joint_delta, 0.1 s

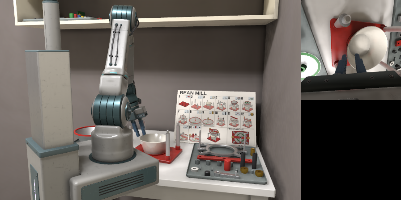R joints -44 26 8 129 -39 35 47, 342 243 100, 20 -24 -95, 60 -74 32, 21. Torso joints 488. Base. Camera -402 -861 495, 58 80 -17, 81 -59 0

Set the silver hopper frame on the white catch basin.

R574466494506543494446503 B500500500
